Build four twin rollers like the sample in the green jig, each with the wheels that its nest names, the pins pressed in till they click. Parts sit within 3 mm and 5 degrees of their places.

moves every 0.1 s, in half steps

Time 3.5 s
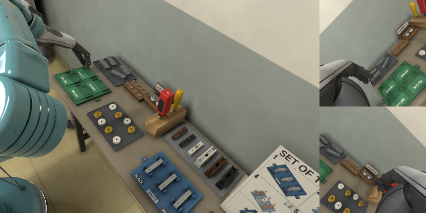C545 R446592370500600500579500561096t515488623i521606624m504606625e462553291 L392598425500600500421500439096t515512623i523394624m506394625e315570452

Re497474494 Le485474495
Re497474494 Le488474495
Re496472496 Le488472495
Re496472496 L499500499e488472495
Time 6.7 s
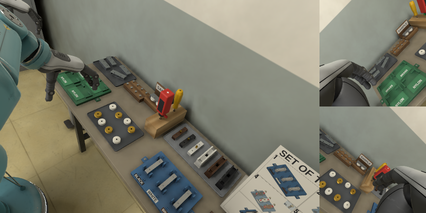C545 R457596349500600500579500561096t515488623i521606624m504606625e461537264 L392600426500600500421500439067t515497625i524417626m506413625e309547448

R554522401 L503516503t500492499i500505500m500511500
R554520401 L501520504t500490500i500504500m500505500
R552522402 L501520504t500489500m500504500
R554522401 L501520504i500506499m500504499
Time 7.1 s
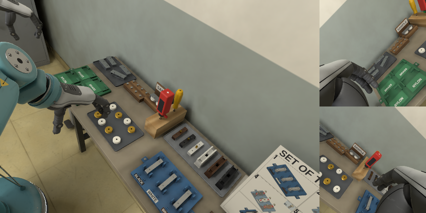C545 R469601328500600500579500561096t515488623i521606624m504606625e453547239 L392604426500600500421500439049t515487625i524423626m506423625e309549448

R552522400 L501518501t499500500i500501500m500502500
R552522400 L501516501t499500500
R552520402 L501514501t500498500
R552520405 L500512503
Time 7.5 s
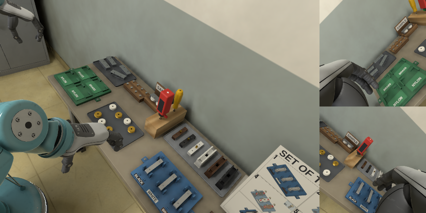C545 R480605307500600500579500561096t515488623i521606624m504606625e439556221 L393607427500600500421500439044t515484625i524425626m506425625e309550448

R547520412e444530459 L500508503
R535514434e461524471 L501506501
R522508459e478518487
R512504481e491506492
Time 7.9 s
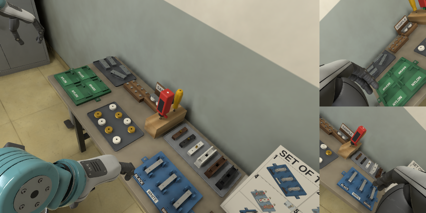C545 R487608292500600500579500561096t515488623i521606624m504606625e430561215 L393609427500600500421500439042t515482624i524425626m506425625e309551448

hold
hold
hold
R500500500
B503499500
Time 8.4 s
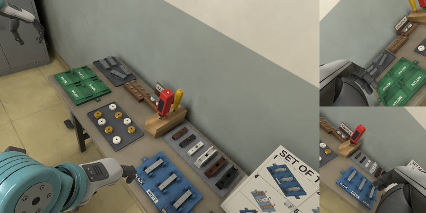C545 R488609291500600500579500561096t515488623i521606624m504606625e430561215 L393609427500600500421500439042t515482624i524425626m506425625e310551449

B510496502
B521491504
R504502502500500500500 B532486505
B542482506
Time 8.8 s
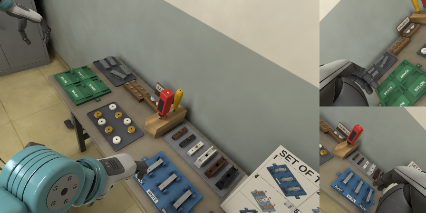C545 R497608295500600500579500562096t515488623i521606624m504606625e440561218 L400608430500600500421500438042t515482624i524425626m506425625e317551451

B549479508
B554477509
B557476509
B558476509
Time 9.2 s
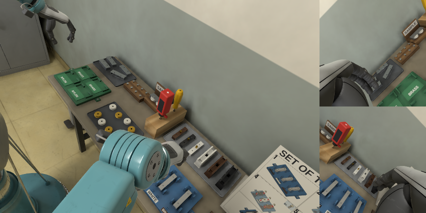C545 R523609306500600500577500564096t515488623i521606624m504606625e467561227 L423608438500600500423500436042t515482624i524425626m506425625e339551457

B556477509
B552478509
B547480508
B539484506
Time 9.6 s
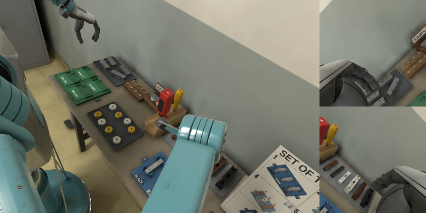C545 R548609318500600500575500566096t515488623i521606624m504606625e495561237 L444609447500600500425500434042t515482624i524425626m506425625e360551463

B530488504
B519492503
B508496502
hold
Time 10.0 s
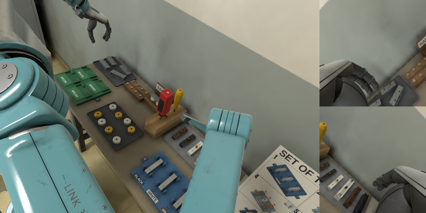C545 R558609323500600500574500567096t515488623i521606624m504606625e505561242 L453609451500600500425500433042t515482624i524425626m506425625e368551466

hold
hold
hold
hold
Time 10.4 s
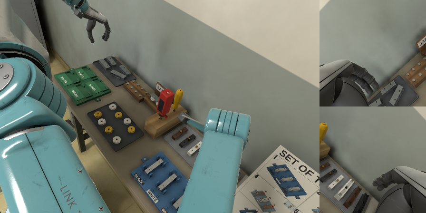C545 R557609322500600500574500567096t515488623i521606624m504606625e505561242 L452609451500600500425500433042t515482624i524425626m506425625e368551466

hold
L505516506500496500500
L513536515500490500500
L524568527500484500500
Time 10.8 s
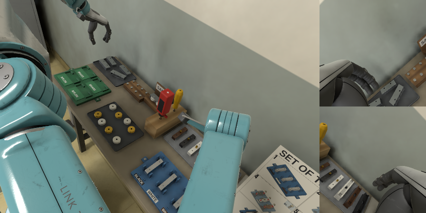C545 R557609322500600500575500567096t515488623i521606624m504606625e505561242 L454612452500600500428500431042t515482624i524425626m506425625e370553466

L533592537500482500500
L539610543500480500500e555546502
L540616548500480500500e560548498
L540616548501480499500e560556492
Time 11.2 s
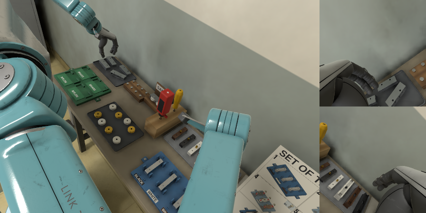C545 R557609322500600500575500567096t515488623i521606624m504606625e505561242 L462634461499600499438499421042t515482624i524425626m506425625e381562467

L540616548501480499500e560560486
L537608545501478499500e561560481
L535598539501480499500e556556479
L525572528501484499500e542542481
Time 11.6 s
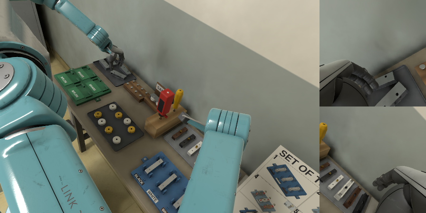C545 R557609322500600500575500567096t515488623i521606624m504606625e505561242 L469656470499600500451499413042t515482624i524425626m506425625e394574463

L516544518501488499500
L508518509501492499500
hold
hold
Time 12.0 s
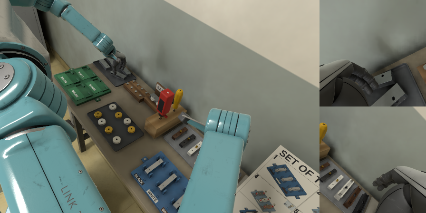C545 R557609322500600500575500567096t515488623i521606624m504606625e505561242 L472662472500600500456500410042t515482624i524425626m506425625e398578461

hold
L500522500499502499500t500495500i500506500m501505500
L499542499499504499500
L499532499t500495500i500506500m500505500
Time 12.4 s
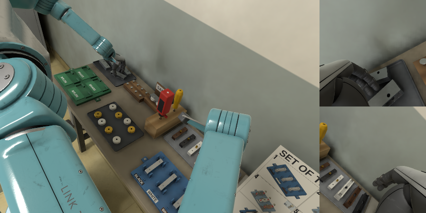C545 R557609322500600500574500567096t515488623i521606624m504606625e505561242 L471668472500600499454500411034t515478625i524430626m507429625e398580460

Lt500496500i500506500m500505500
L500500500t500496500i500506500m500505500
Lt500495500i500506500m500505500
Lt500495500i500506500m500505500
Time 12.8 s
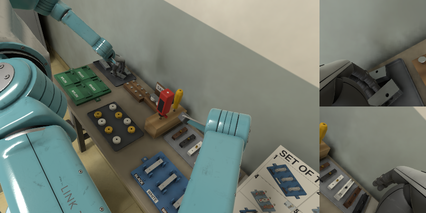C545 R557609322500600500574500567096t515488623i521606624m504606625e505561242 L472668472501600500454500411024t515474625i524436626m507435626e398581460

Lt500500499i500501500m500505500
Lt500495499i499504499m500502499
L500496500t501486497i499507498m499504498
L500486500t502479494i498510496m499507496
